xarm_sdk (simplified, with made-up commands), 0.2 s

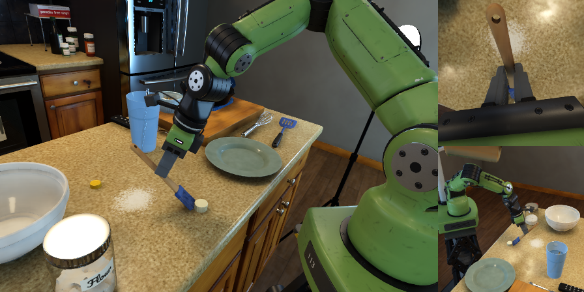R 364 -288 102, 35 -9 -93, -26 -97 0, 15. Camera 380 218 443, -23 -85 -47, -97 19 13
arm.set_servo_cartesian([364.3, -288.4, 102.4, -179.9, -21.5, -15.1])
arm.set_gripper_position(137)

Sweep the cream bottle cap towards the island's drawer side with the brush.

arm.set_servo_cartesian([362.5, -287.7, 102.0, -179.9, -21.0, -15.0])
arm.set_gripper_position(0)
